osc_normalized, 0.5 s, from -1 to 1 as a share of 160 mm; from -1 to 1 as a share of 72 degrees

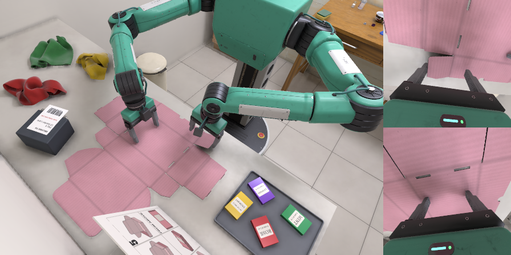R 672 -50 17, 0 25 -97, -100 1 0, 92. L 561 127 34, 0 -10 -100, 1 -99 10, 93. Base. Camera 1008 375 737, -51 -34 -79, -63 78 6

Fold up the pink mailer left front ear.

[0.000, 0.000, 0.000, 0.000, 0.000, 0.000, -0.67, 0.005, -0.243, 0.225, -0.067, -0.002, 0.003, -0.67, 0.000, 0.000, 0.000]
